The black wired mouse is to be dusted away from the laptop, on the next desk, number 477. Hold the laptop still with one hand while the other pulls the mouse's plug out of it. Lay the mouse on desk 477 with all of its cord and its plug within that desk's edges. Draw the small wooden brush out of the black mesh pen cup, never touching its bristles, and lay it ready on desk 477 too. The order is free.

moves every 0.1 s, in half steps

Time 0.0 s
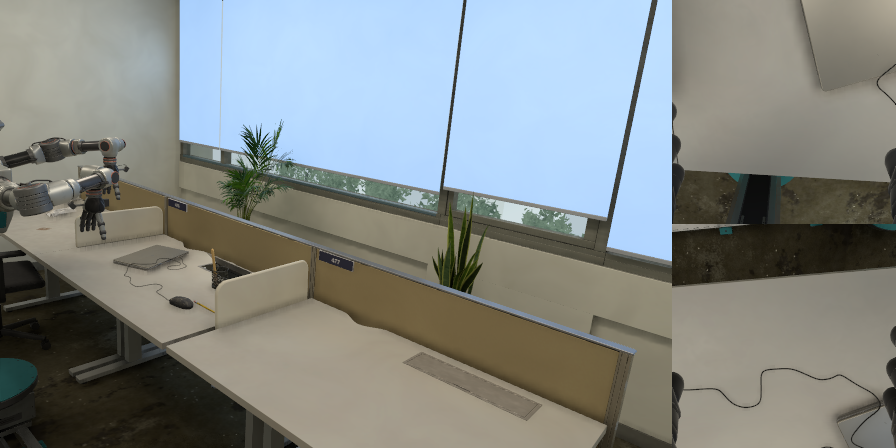C514 R266650761500600500427500568126t500425645i523574647m500574647r477574647e252602679 L237633868500600500573500432126t500576645i523426647m500426647r477426647e158589890

hold
B500497497
B500489491
B500478482
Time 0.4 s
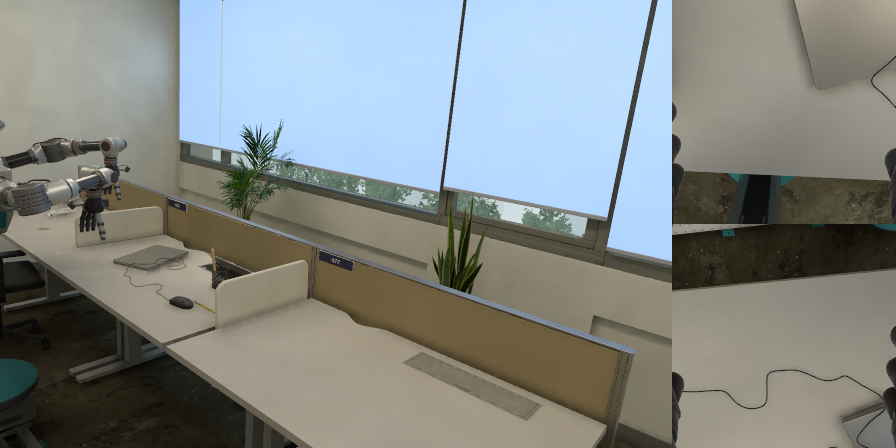C514 R267650757500600500428500569126t500425645i523574647m500574647r477574647e252602676 L240633865500600500572500431126t500576645i523426647m500426647r477426647e160589888

B501467472
B502458464
B502450458
B505444453
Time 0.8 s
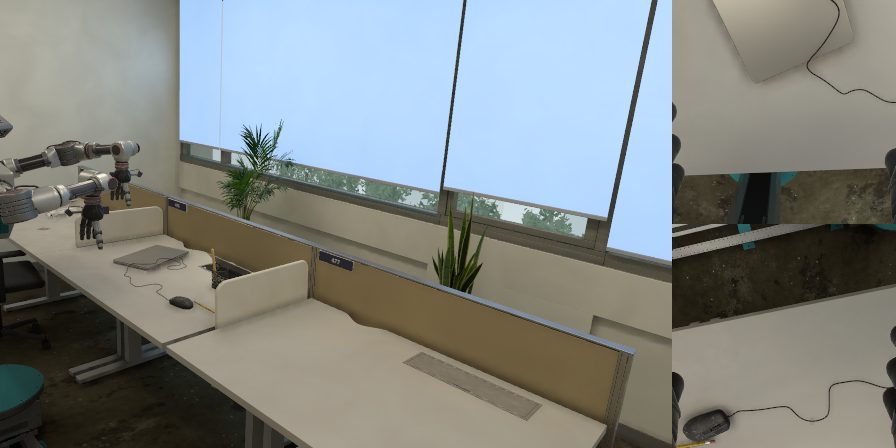C514 R279650726500600500436500577126t500425645i523574647m500574647r477574647e254602651 L265633837500600500564500423126t500576645i523426647m500426647r477426647e186589872

B508440449
B510437447
B513437447
B515439448
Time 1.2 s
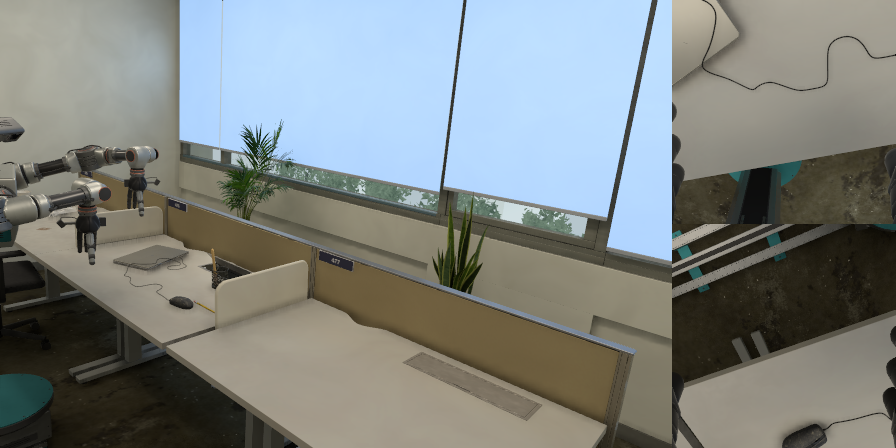C514 R293650685500600501450499587126t500425645i523574647m500574647r477574647e256602615 L298634796500600500550500413126t500576645i523426647m500426647r477426647e224589844

B517443451
B517449455
B516457460
B515466467
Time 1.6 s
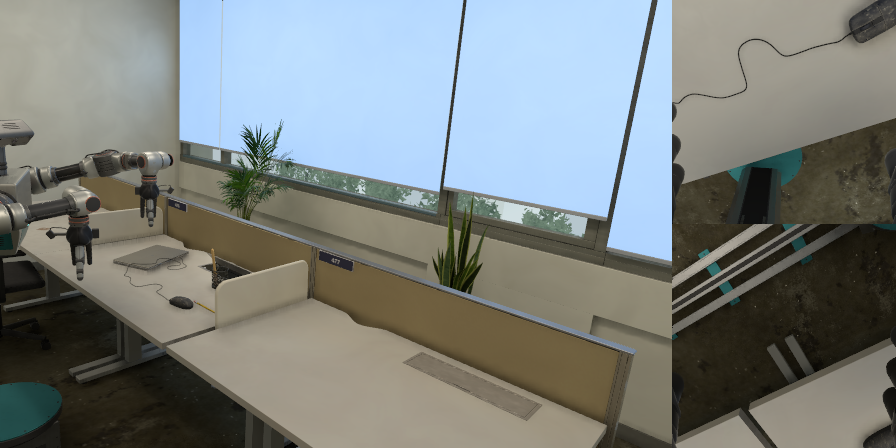C514 R302651652500600501462499593126t500425645i523574647m500574647r477574647e255602587 L321634761500600501538501407126t500576645i523426647m500426647r477426647e256589817

B512474476
B507483485
hold
hold
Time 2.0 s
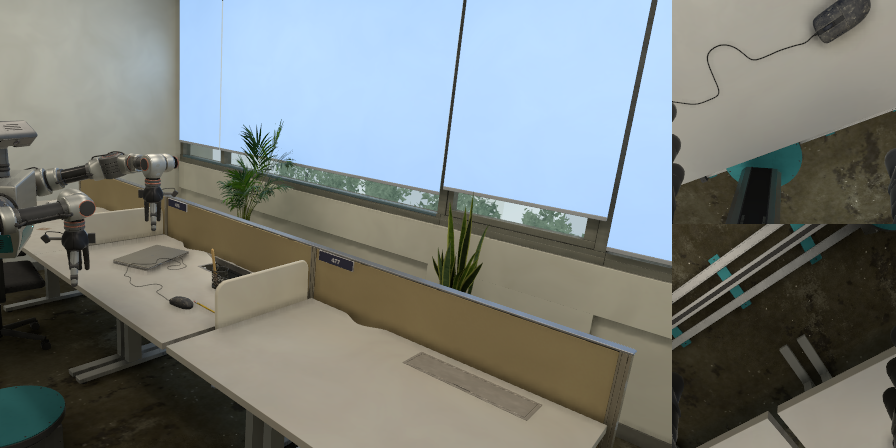C514 R304651643500600501466499594126t500425645i523574647m500574647r477574647e254602577 L327634751500600501534501406126t500576645i523426647m500426647r477426647e267589807

hold
hold
hold
hold
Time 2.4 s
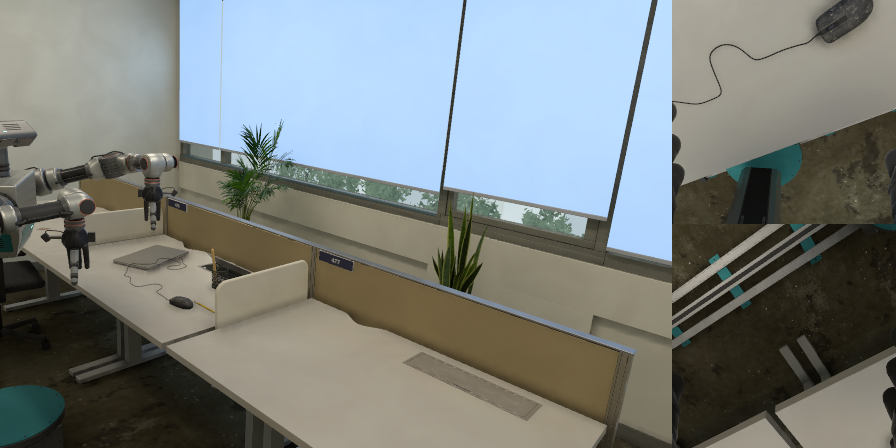C514 R303650643500600500466500594126t500425645i523574647m500574647r477574647e254602577 L327633752500600500534500406126t500576645i523426647m500426647r477426647e266589808

hold
hold
hold
Li500496498r500496498
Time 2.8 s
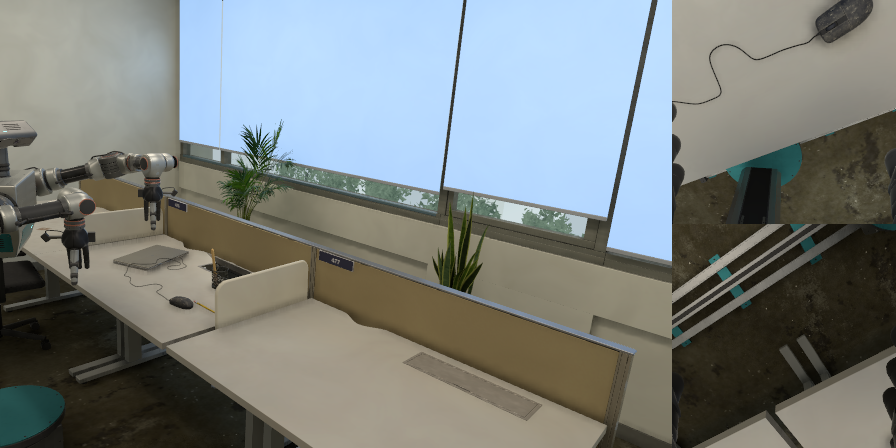C514 R303650644500600500466500594126t500425645i523574647m500574647r477574647e254602577 L327633753500600500534500406126t500576645i523426647m500426647r477426647e266589808

Li500487494r500487494
Li500481490r500481490
Li500477486r500477486
Li500485490r500485490
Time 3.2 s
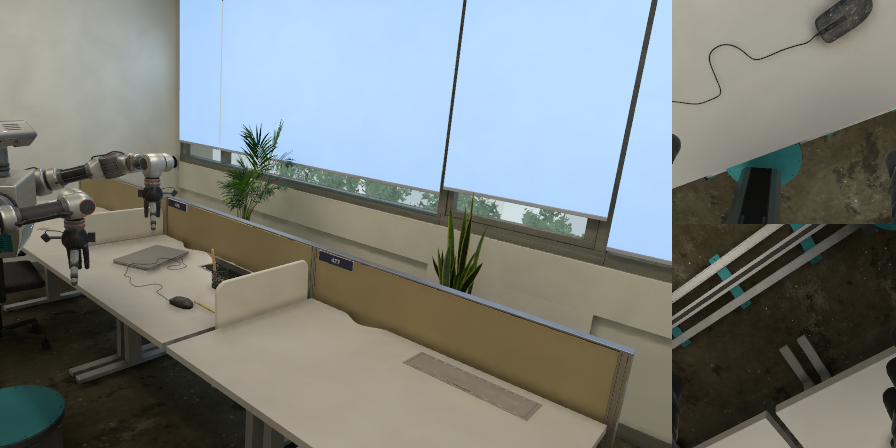C514 R303650644500600500466500594126t500425645i523574647m500574647r477574647e254602577 L327633752500600500534500406126t500576645i523404635m500426647r477404635e266589807

Li500490492r500490492
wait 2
L498500499i500498498r500498498
Ri500504498r500504498
Ri500513494r500513494
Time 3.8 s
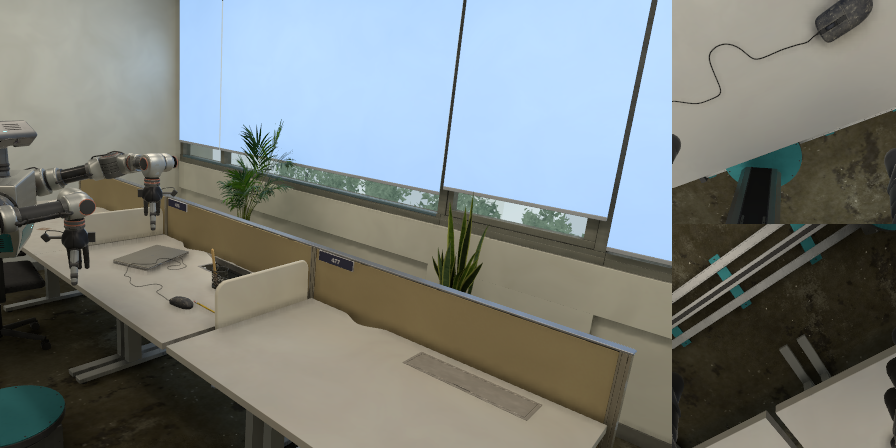C514 R303650644500600500466500594126t500425645i523576646m500574647r477576646e254602577 L327633752500600500534500406126t500576645i523399631m500426647r477399631e266589808

Ri500518490r500518490 Li500497497r500497497
Ri500519489r500519489
Ri500516489r500516489
Ri500512491r500512491
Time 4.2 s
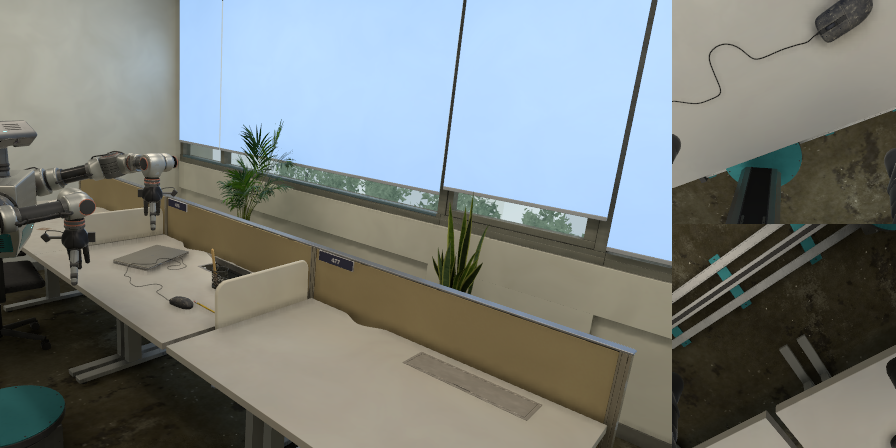C514 R303650643500600500466500594126t500424645i523596635m500574647r477596635e254602577 L327633752500600500534500406126t500576645i523399631m500426647r477399631e266589808

hold
hold
R510502520501498496500t500502500m500498500 L500506521500496500500t500498500i500498498m500502500r500498498
R523502547503494490500t500508500m500492500 L500512548500492500500t500492500m500508500
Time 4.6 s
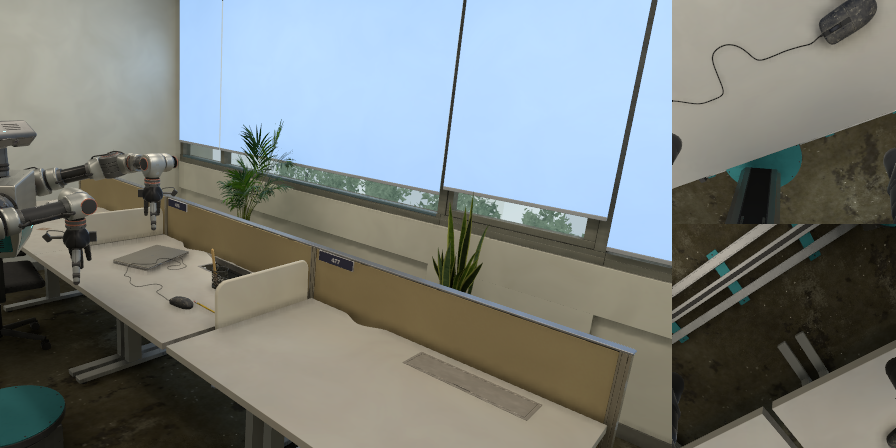C514 R305650647503600501464500593126t500426645i523603629m500572647r477603629e256604578 L326634755500600500536500407126t500574645i523400631m500428647r477400631e266589809

R537504570504492487500t500512500m500488500 L498520573500488500500t500488500m500512500
R544504585507490485500t500511500m500489500e609622560 L495524591502486501500t500489500m500511500
R546504594507490483500t500509499m500490499e600584567 L494524599502484501500t500491499m500511499
R545504596506490481500t500507499m500489499e583538562 L492522598503482499500t500493500m500511500
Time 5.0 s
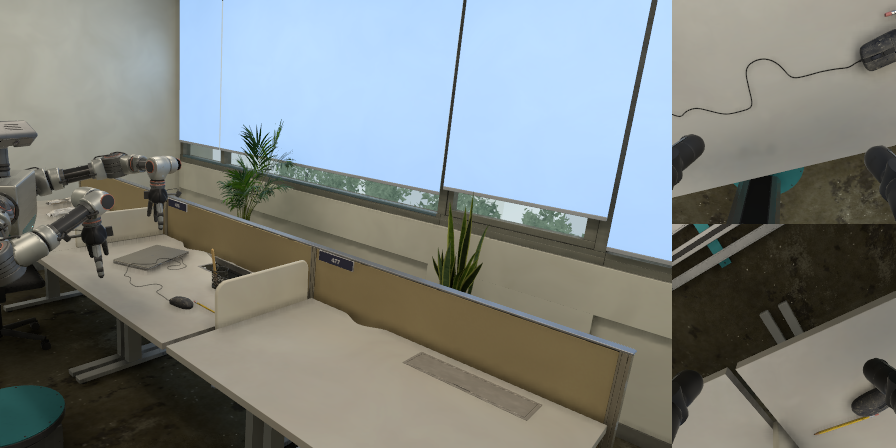C514 R315651666514599507457499590101t500439645i523603629m500557647r477603629e277627589 L325639775500600501547501412100t500561645i523400632m500443647r477400632e261591824

R546504594508490482500t500506500m500489500e569514555 L490522598503482499500t500494500m500511500
R546504592510488482500t500506500m500488500e560516555 L492524598502484501500t500494500m500512499
R546506592510488482500t500507500m500487500 L493526596502484501500t500493499m500512495
R548506593510490482500t500509500m500488500 L493524596502484501500t500492499m500512489
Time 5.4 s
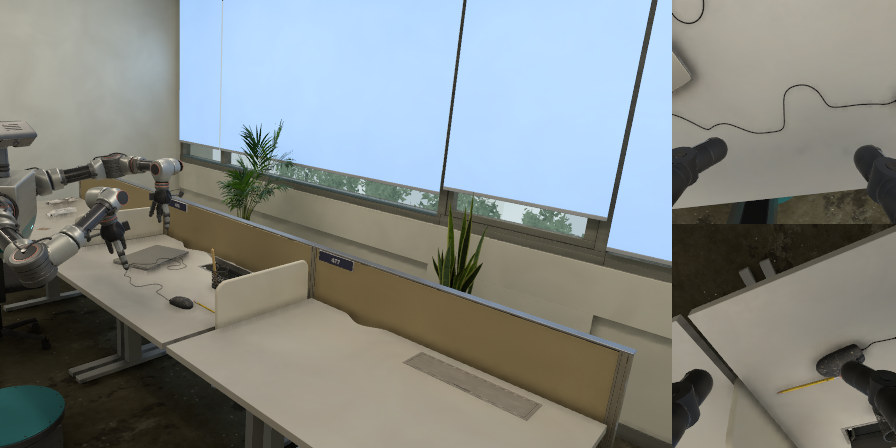C514 R325652687526595515450500587079t500445645i523603629m500542646r477603629e292632603 L323645797500600503558502419078t500554645i523400632m500459644r477400632e254594839

R548506593510490482500t500509500m500488500 L492524598502484501500t500492500m500513486
R546506592512488483500t500509500m500488500 L492524598502482501500t500491497m500511489
R546506592512488483500t500509500m500490500 L493524596502482501500t500491494m500510494
R546506592512488483500t500509500m500495500 L493524596502484501500t500490491m500509498
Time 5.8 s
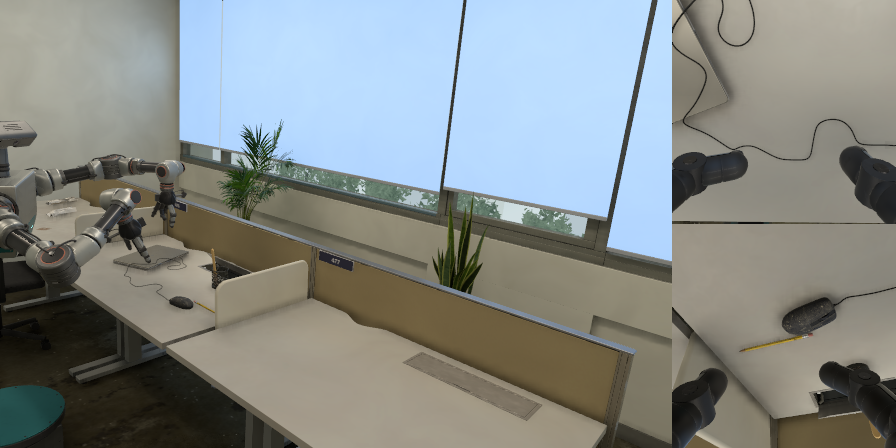C514 R335653709536590525443500582057t500455645i523603629m500529647r477603629e302637619 L321650819499600503568503427053t500543642i523400632m500473631r477400632e246598850

R548506593512488483500t500509500m500497500 L495524597504484499500t500490488m500505500
R549506591514490483500t500511500m500498500 L494524599504482499500t500488489m500504500
R547508590514490483500t500512500 L492524598502484501500t500490493
R547508590514488483500t500503499i500499500m500493499r500499500 L493524596502484501500t500493497
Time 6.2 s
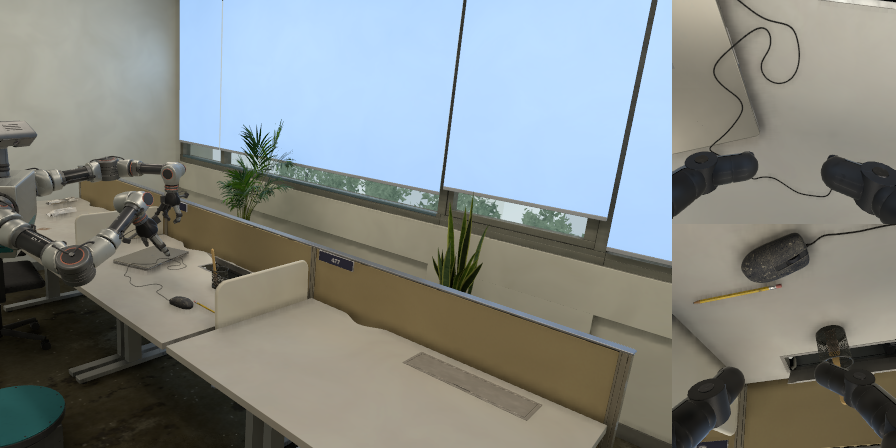C514 R346654730544582537436500577043t500467645i523603629m500527647r477603629e308641633 L319656841499600505577504436034t500530629i523400632m500478631r477400632e240601857

R549508591514488483500t500513497i500497503m500478493r500497503 L493526596502482501500t500494499
R549508591514490483500t500504500i500501500m500501500r500501500 L493524596502482501500t500495500
R549508591516490484500 L493524596503484499500i500496497r500496497e483506515
R550510589516488484500 L492524598504484499500
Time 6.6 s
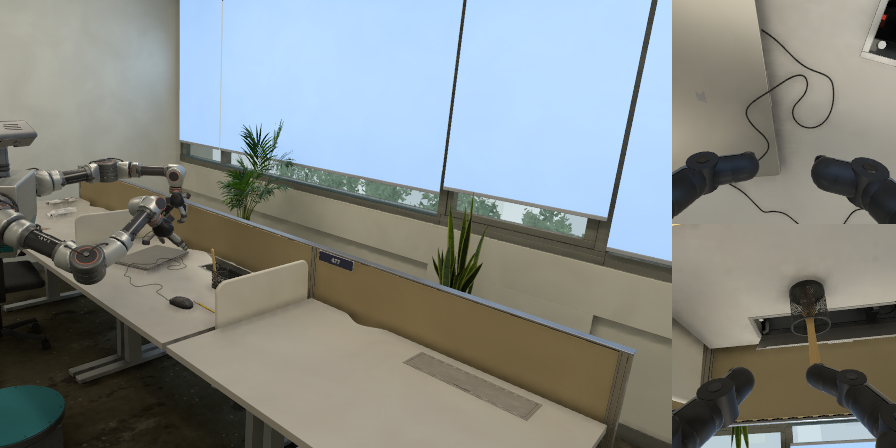C514 R356655752549573548430500571035t500471645i523602630m500524646r477602630e311645647 L317661863498600506585505447029t500525629i523399630m500478631r477399630e235604861

R550516587516488484500 L492524598504484501500i500498498r500498498
R551526585515488486500 L493524596502484501500
R550542574517490486500 L496524593503484499500
R546554559517490486500 L494522584503484499500
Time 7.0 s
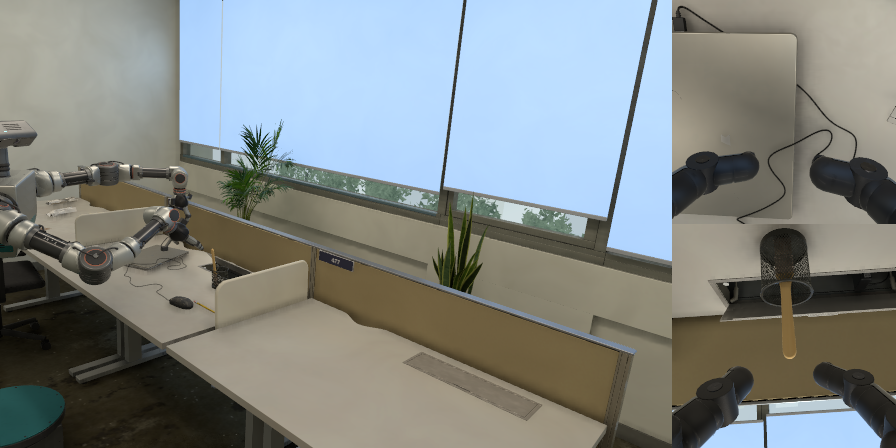C514 R367661771551562560424500565038t500471645i523602629m500527646r477602629e310650660 L315667884496600506591506458028t500524629i523397629m500478631r477397629e236608861

R534552538512492489500 L497514564504488501500
R523540520509496492500 L498510541504494501500
R513524506 L498504518
L501500504
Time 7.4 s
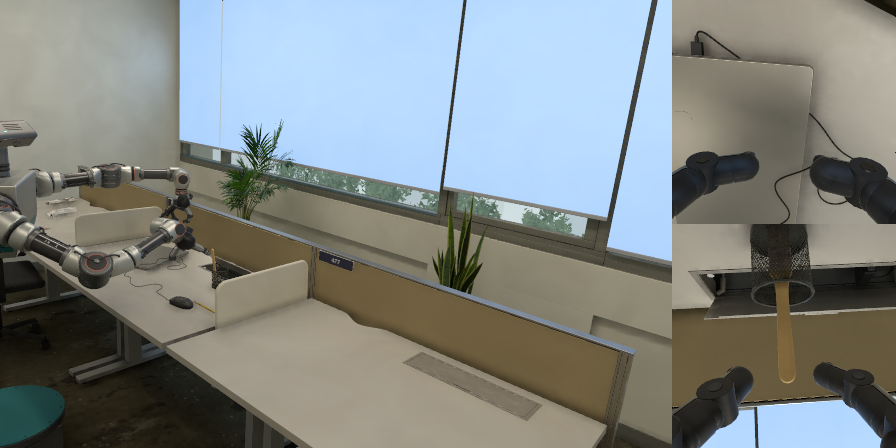C514 R371668776551556565422500562038t500471645i523602629m500527646r477602629e308655664 L314669892495600507592507462028t500524629i523397629m500478631r477397629e239610859

hold
L501500498500498500500
hold
R501502498
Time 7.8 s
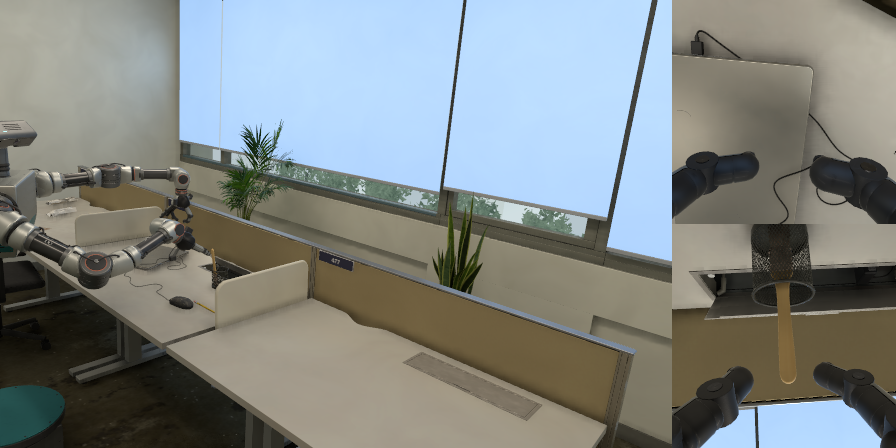C514 R371668775551556565422500562038t500471645i523602629m500527646r477602629e308655663 L314669892495600507593507463028t500524629i523397629m500478631r477397629e239610859

hold
hold
R509510511500496500500t500506500m500495500
R520520523500492500500
R526526531500490500500t500502500m500499500
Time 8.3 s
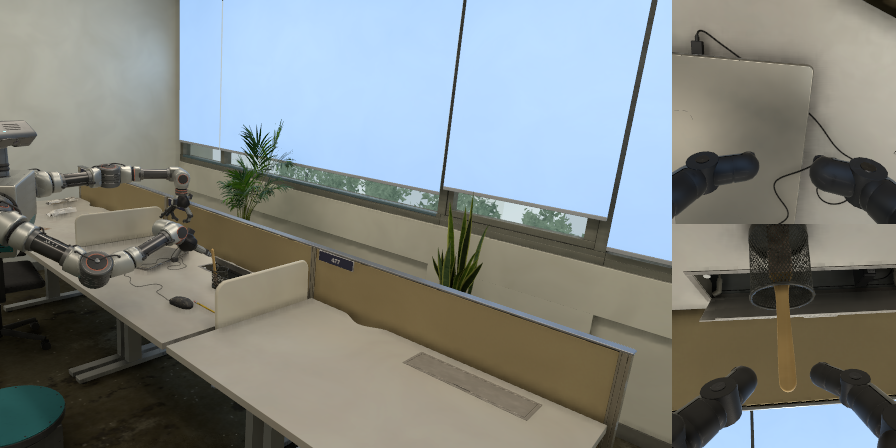C514 R373670778549556566420500560031t500474645i523602629m500523646r477602629e308655666 L314668892495600507593507463028t500524629i523397629m500478631r477397629e239610859

R528528532500490500500t500505498i500499501m500493498r500499501
R523524526500492500500t500501500i500501500m500499500r500501500
R517516520t500506498i500499501m500493498r500499501
R512512516500498500500t500510497i500494505m500487496r500494505
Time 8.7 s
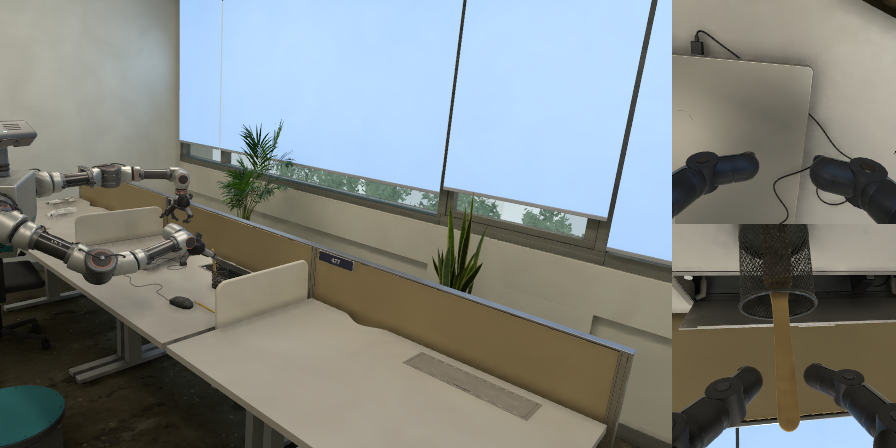C514 R378675784545557569416500555025t500478644i523603629m500520646r477603629e308655674 L314669892495600507593507463028t500524629i523397629m500478631r477397629e239610859

R508510513t500499501i500500499m500502501r500500499
R504506508
Ri500503498r500503498
hold
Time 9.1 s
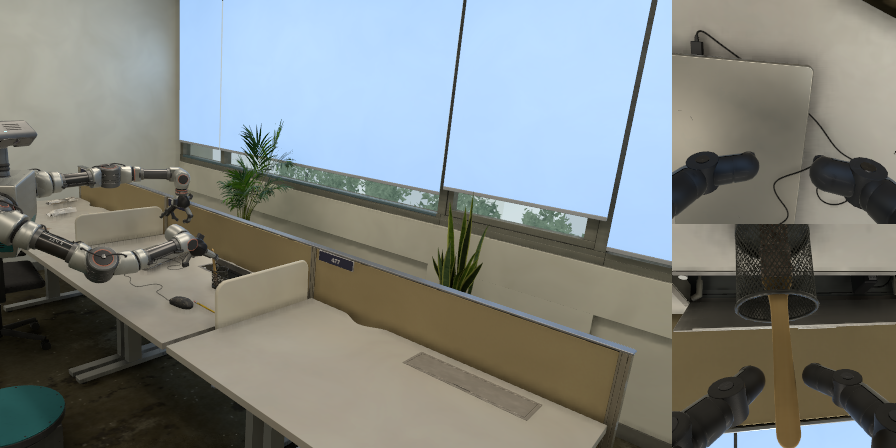C514 R379677786545557569416500554023t500479645i523598633m500519646r477598633e308655676 L314669892495600507593507463028t500524629i523397629m500478631r477397629e239610859

Rt500503500i500504496m500498500r500504496
Rt500505500m500496500
Rt500506500i500503497m500496500r500503497
Rt500505500m500496500
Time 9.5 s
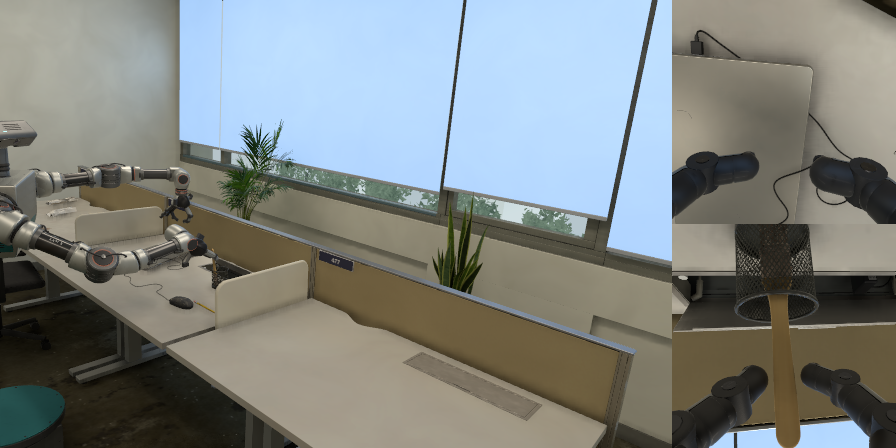C514 R379677786545557569416500555019t500481645i523602630m500518646r477602630e308655676 L314669892495600507593507463028t500524629i523397629m500478631r477397629e239610859

Rt500505500m500496500
Rt500505500m500496500
Rt500505500m500496500
Rt500501500m500499500
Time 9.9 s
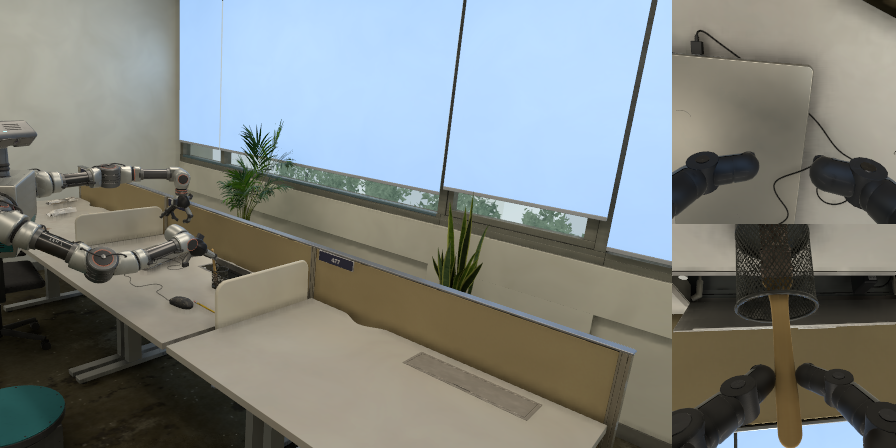C514 R379677786545557569416500555012t500486645i523602629m500515647r477602629e308655676 L314669892495600507593507463028t500524629i523397629m500478631r477397629e239610859

Rt500506497i500498502m500490496r500498502
Rt500512494i500495504m500480491r500495504
R500498500t500516492i500494505m500475487r500494505
R500478500i500494505m500476488r500494505
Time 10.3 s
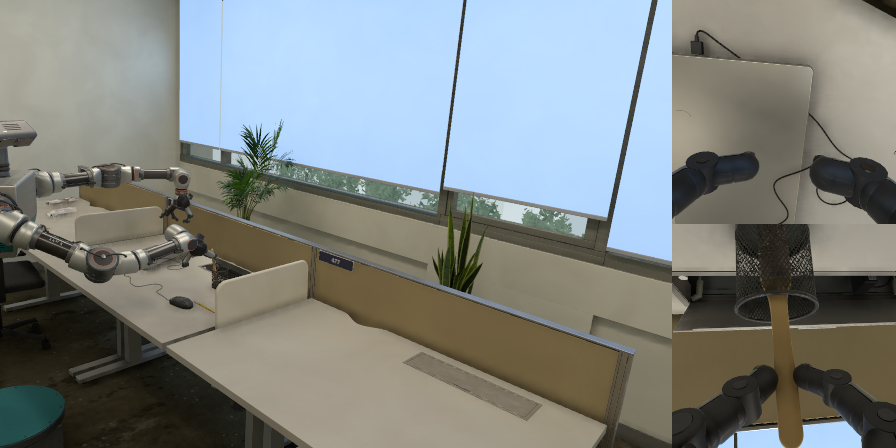C514 R379677786545557569416500555008t500487644i523598633m500513646r477598633e308655676 L314669892495600507593507463028t500524629i523397629m500478631r477397629e239610859

R500452500t500516493i500494505m500476488r500494505
R500432500i500493505r500493505
R500418500i500493504r500493504
R500414500i500493504r500493504
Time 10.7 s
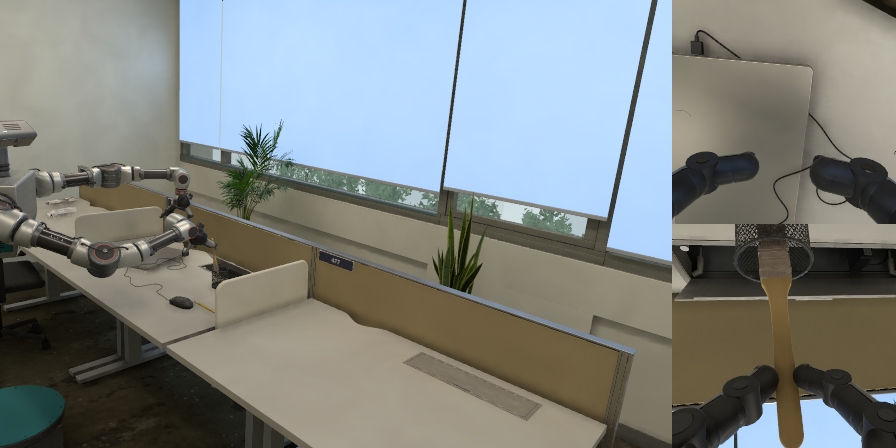C514 R379663786545557569416500555008t500488644i523590639m500513646r477590639e310649676 L314669892495600507593507463028t500524629i523397629m500478631r477397629e239610859

R501414498i500493504r500493504
R502416492i500493504r500493504
R504418480500502500500i500493504r500493504
R508430456500506500500i500494503r500494503
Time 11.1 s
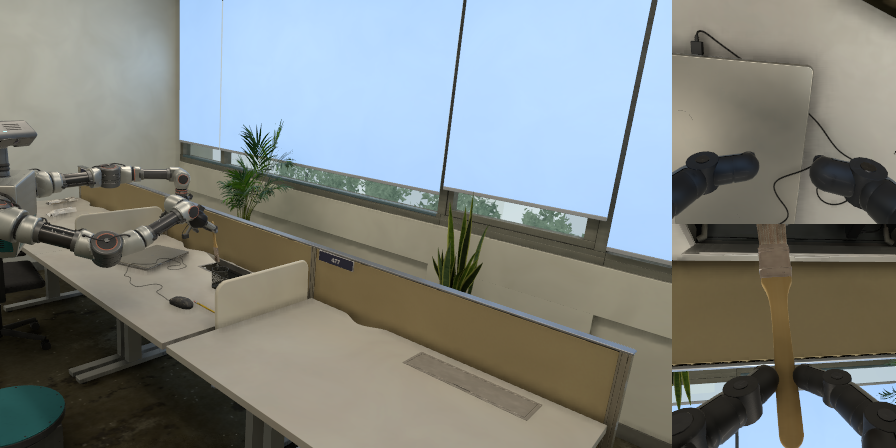C514 R379646784545557569416500555008t500488644i523583643m500513646r477583643e313639676 L314669892495600507593507463028t500524629i523397629m500478631r477397629e239610859

R513444433500506500500
R519458414500508500500
R519470405500508500500
R517474405499508502500
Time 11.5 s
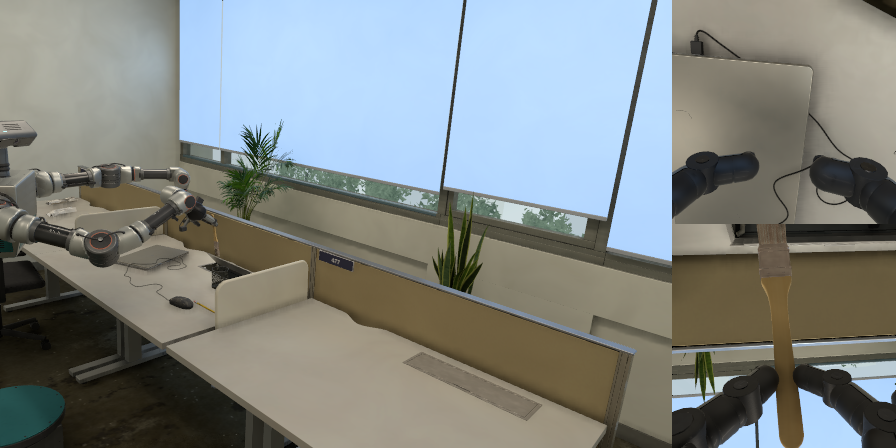C514 R383634766550556566420500560008t500488644i523579645m500513646r477579645e315636663 L314669892495600507593507463028t500524629i523397629m500478631r477397629e239610859

R519474405499510502500
R519474407500510500500
R516478415500508500500
R512484435500506500500
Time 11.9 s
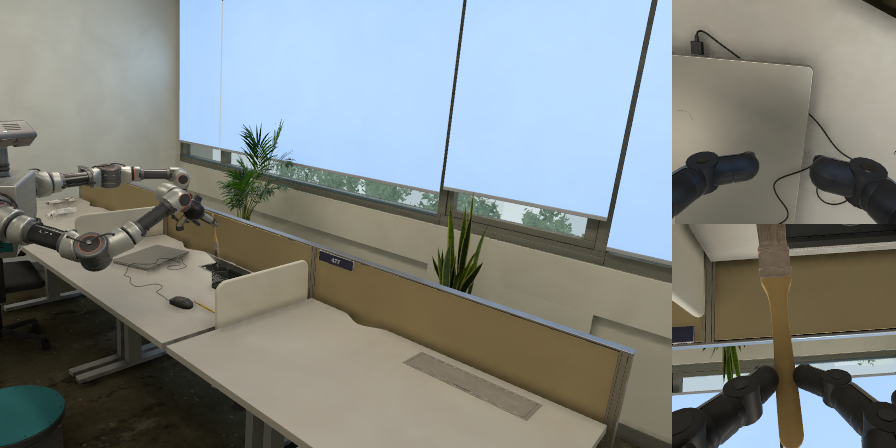C514 R387629747554557563424500565008t500488644i523578645m500513646r477578645e314634649 L314669892495600507593507463028t500524629i523397629m500478631r477397629e239610859

R509488459
R504494480498502499500
hold
hold
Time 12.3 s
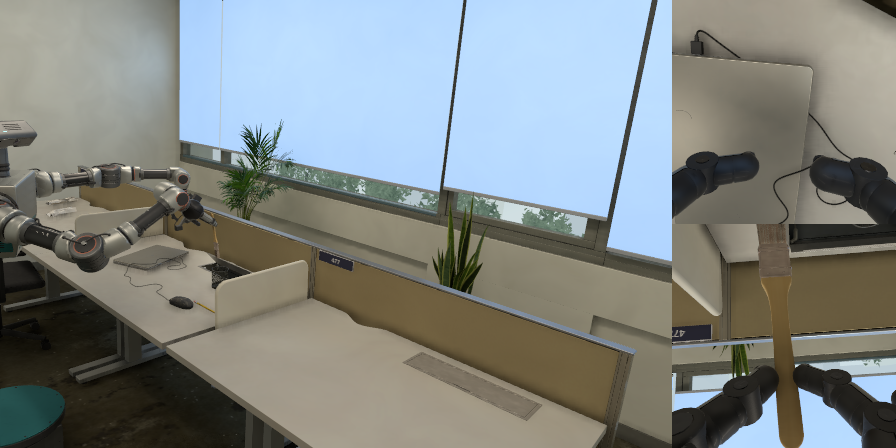C514 R388626739555557561426500567008t500488644i523578645m500513646r477578645e313634645 L314669892495600507593507463028t500524629i523397629m500478631r477397629e239610859

hold
R496506480494488506500
R489512457488476511500
R481514433484466516500
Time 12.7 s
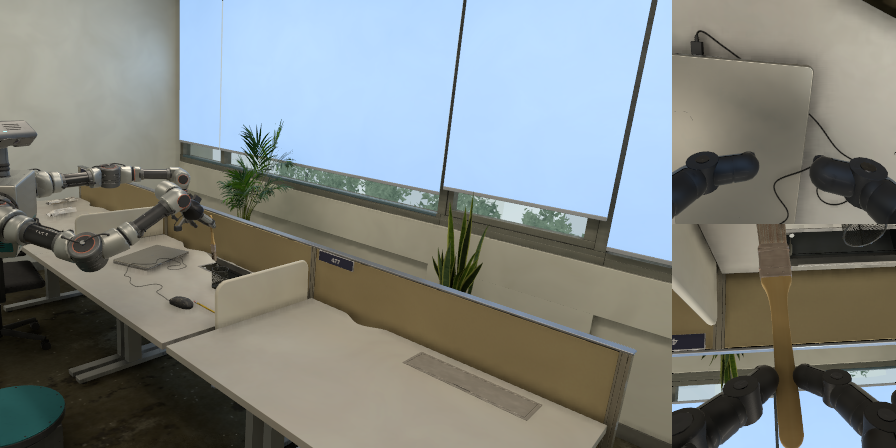C514 R387628735547562563420500560008t500488644i523578645m500513646r477578645e313633643 L314669892495600507593507463028t500524629i523397629m500478631r477397629e239610859

R477518421478458518500
R474520416474452517500
R474520416472452516500
R474522416470452514500
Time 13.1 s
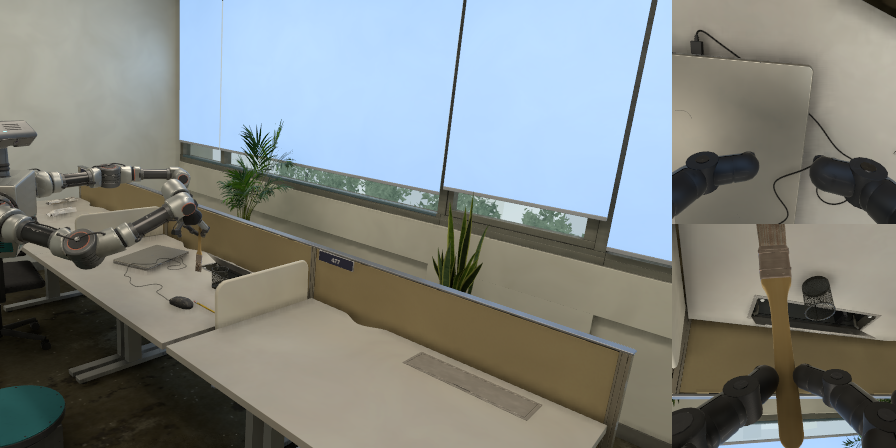C514 R381633716517578560405498530008t500488644i523578645m500513646r477578645e313628639 L314669892495600507593507463028t500524629i523397629m500478631r477397629e239610859

R476522417469452511500
R482524419468452509500
R487524421467452506500
R495526423466452502500
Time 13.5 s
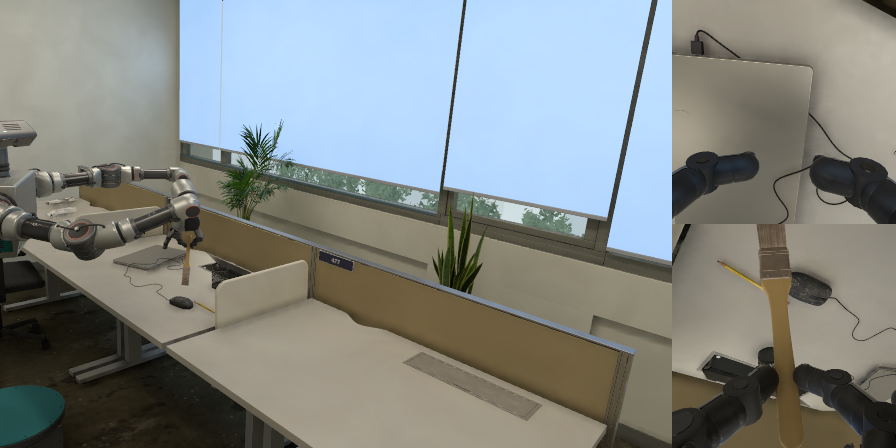C514 R377638698493590543400495494008t500488644i523578645m500513646r477578645e313620639 L314669892495600507593507463028t500524629i523397629m500478631r477397629e239610859

R503530425465452497500e506458508
R510532428466452495500e503460509 Le498500499
R516532430466452494500
R524534432468452490500
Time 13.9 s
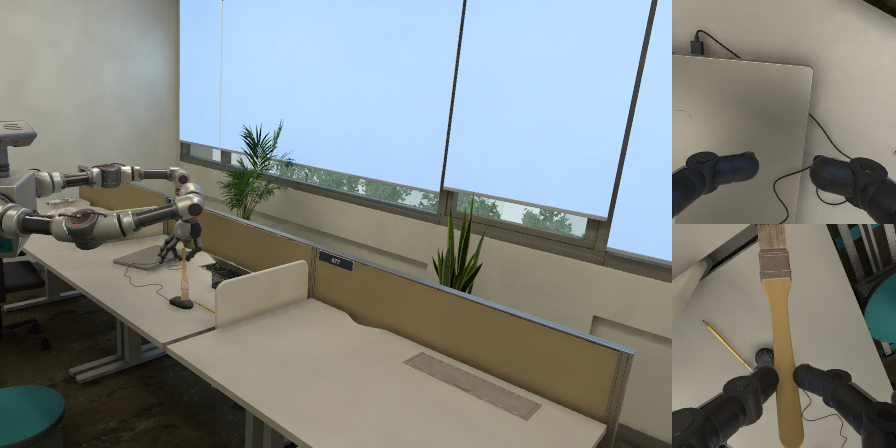C514 R379645681485598515409493459008t500488644i523578645m500513646r477578645e314613641 L314669892495600507593507463028t500524629i523397629m500478631r477397629e239610859

R533538435469452486500
R541540437469452484500
R546542439472452483500
R552544441473454479500
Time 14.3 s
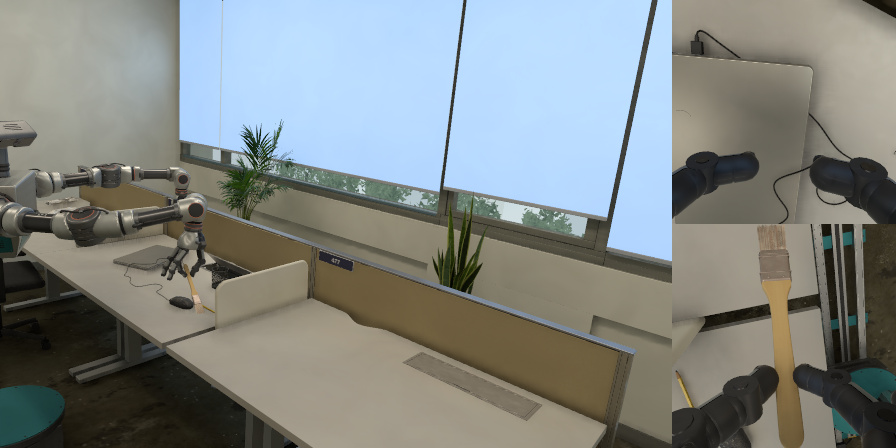C514 R387654666496599490429490430008t500488644i523578645m500513646r477578645e314611641 L314669892495600507593507463028t500524629i523397629m500478631r477397629e239610859

R553548443474454475500
R552552447477452474500
R549556450481452473500
R547560456484452470500
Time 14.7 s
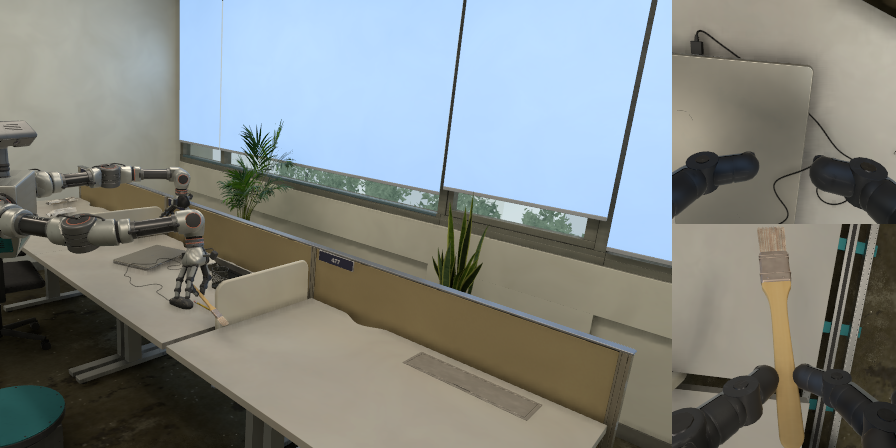C514 R400665654520595476456487411008t500488644i523578645m500513646r477578645e312616634 L314669892495600507593507463028t500524629i523397629m500478631r477397629e239610859

R546566462485450468500
R541572471489450467500
R538580479494452467500
R536588484496452467500
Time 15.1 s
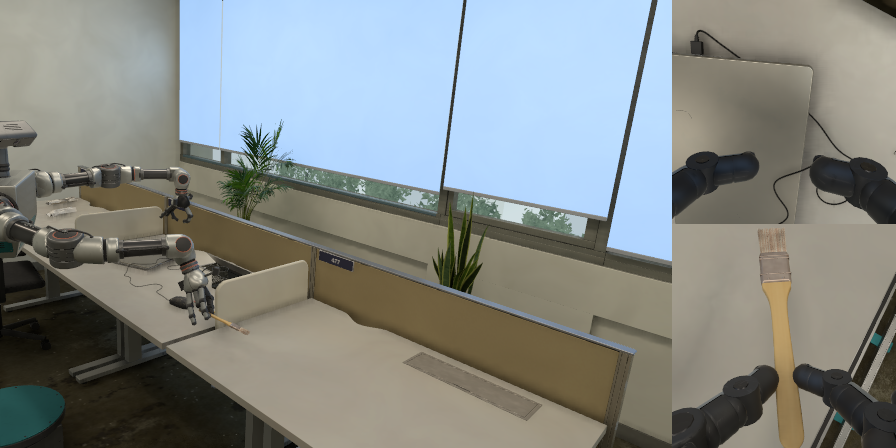C514 R410681647550585481488485402008t500488644i523578645m500513646r477578645e306626622 L314669892495600507593507463028t500524629i523397629m500478631r477397629e239610859

R533596489498456468500
R523596493500466475500
R514590496501478484500
R508568500501488490500
